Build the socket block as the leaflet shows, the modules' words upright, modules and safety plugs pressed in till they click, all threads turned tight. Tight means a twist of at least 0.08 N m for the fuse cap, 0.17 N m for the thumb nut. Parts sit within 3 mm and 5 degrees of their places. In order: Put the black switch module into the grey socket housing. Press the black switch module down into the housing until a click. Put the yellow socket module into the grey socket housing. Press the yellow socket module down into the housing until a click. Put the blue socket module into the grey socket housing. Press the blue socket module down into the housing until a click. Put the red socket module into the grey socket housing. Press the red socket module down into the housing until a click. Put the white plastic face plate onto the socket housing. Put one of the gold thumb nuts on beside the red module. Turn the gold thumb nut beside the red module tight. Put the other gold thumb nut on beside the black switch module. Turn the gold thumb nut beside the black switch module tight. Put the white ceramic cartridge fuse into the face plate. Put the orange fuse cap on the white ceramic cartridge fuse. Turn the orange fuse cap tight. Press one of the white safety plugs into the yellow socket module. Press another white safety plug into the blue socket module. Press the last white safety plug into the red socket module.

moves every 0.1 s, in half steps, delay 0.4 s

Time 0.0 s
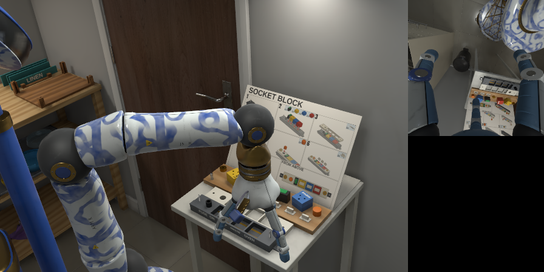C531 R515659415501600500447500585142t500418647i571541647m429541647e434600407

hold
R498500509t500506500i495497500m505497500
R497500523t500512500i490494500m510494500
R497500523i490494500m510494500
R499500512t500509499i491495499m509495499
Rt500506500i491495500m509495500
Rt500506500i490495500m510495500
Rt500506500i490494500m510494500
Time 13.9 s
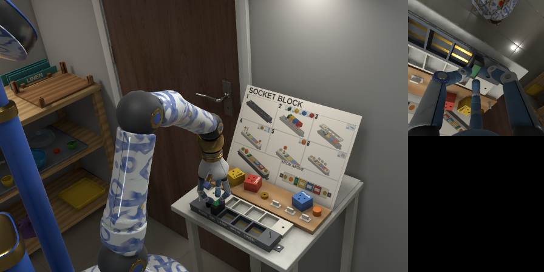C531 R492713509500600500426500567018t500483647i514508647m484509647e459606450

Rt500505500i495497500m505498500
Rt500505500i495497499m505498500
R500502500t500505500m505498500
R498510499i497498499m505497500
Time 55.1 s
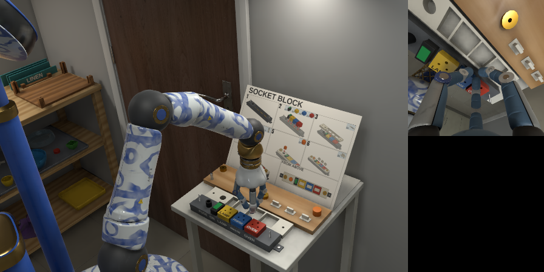C531 R517717503497600496585501447012t500485647i512507647m488507647e462613465

R500504500t500499500
hold
hold
hold
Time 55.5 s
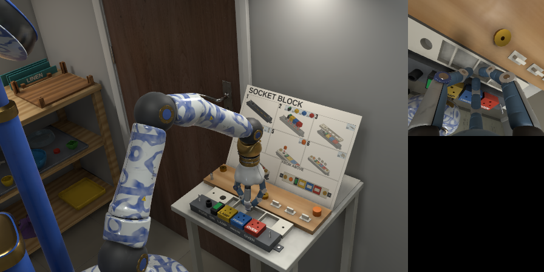C531 R517721510496600495574500433014t500485646i513507647m487508647e463617472

hold
R500516500
R500528500
R500528500
R498518499
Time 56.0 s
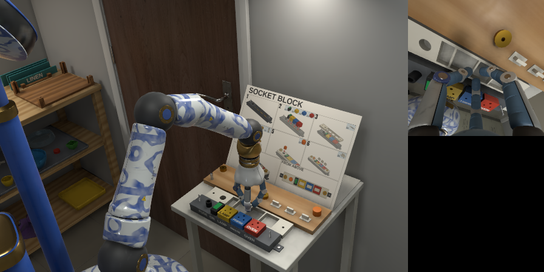C531 R517722510496600495574500433016t500484646i514508647m486508647e463617472

R498510499
hold
Ri502501501
Rt500502500i500500501m500499501
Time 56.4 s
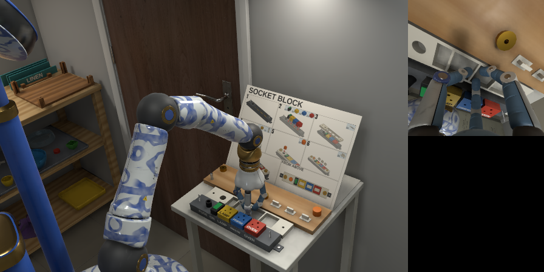C531 R517726510496600495574500433016t500484646i514508646m486508647e464619473

Rt500505500i498498501m502498501
Ri498498501m503498501
Rt500505500i497498500m503497500
Rt500499500i496497500m504497500
Rm504497500
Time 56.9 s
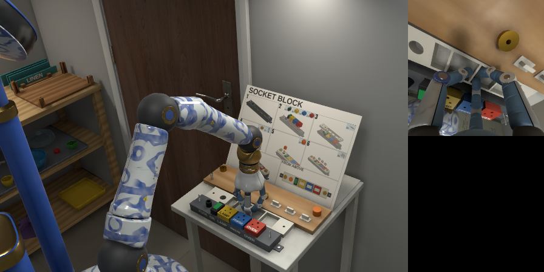C531 R516727510496600495574500433013t500484646i512507646m488508646e464619474

Ri501500500m505497500
Rt500506498i496497498m504497497
Rt500514494i486492491m514491490
Rt500521489i477487483m522487482
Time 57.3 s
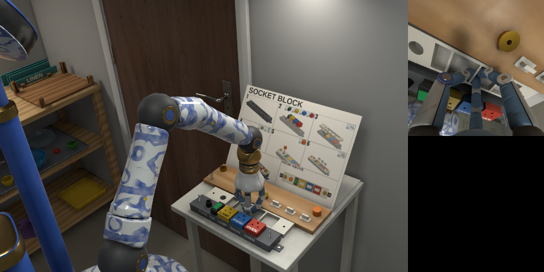C531 R516727510496600495574500433006t500488647i509506647m491506647e464619474

Rt500521487i475486480m524485479
hold
Rt500520488
hold
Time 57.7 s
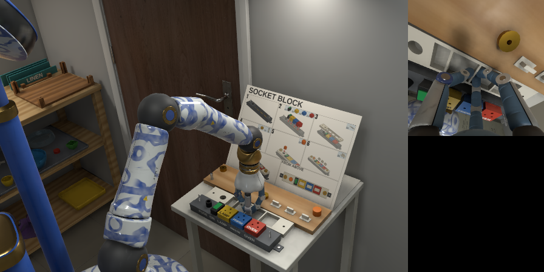C531 R516727510496600495574500433002t500488647i507504646m494504647e464619474

hold
R500488500
R500476500
R500462500
R498452499500502503500
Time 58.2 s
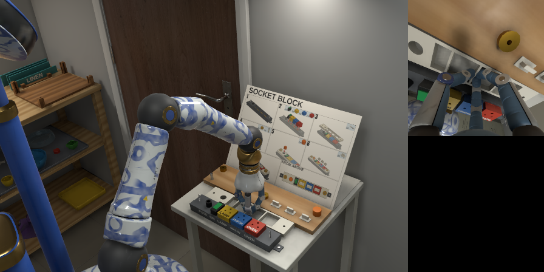C531 R516728510496600495574500433000t500490646i506504645m495504646e464619474

R497446495502502504500
R491448488
R479462475502500501500
R467480464503500502500
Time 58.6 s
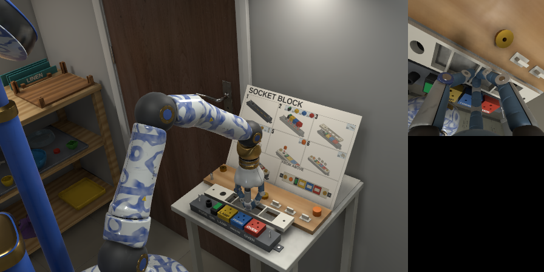C531 R516723510496600495574500433000t500490646i506504645m495504646e463618472

R464492459
R465500460
R471502469
R477502477
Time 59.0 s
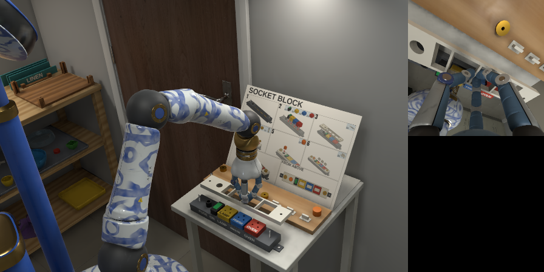C531 R514713507495600497574502432000t500490646i506504645m495504646e460613466

R487500484
R493500492
R497500498
R498500499
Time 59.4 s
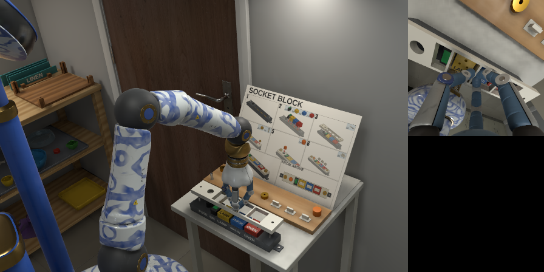C531 R506713499494600498573503432000t500490646i506504645m495504646e456608458

hold
hold
hold
R500502500
R500504500
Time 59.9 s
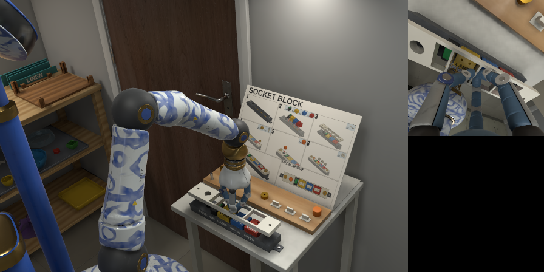C531 R505713497494600498574503432000t500490646i506504645m495504646e455607456

R500506500501500498500
R500506500
R498508499501500498500
R498508499
R500508500
R500508500
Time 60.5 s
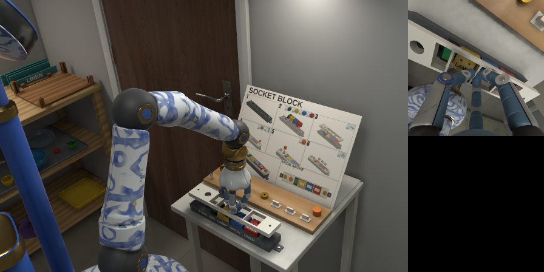C531 R505714497494600498573503432000t500490646i506504645m495504646e455607457

R500508500
R500506500
R500506500
R500504500
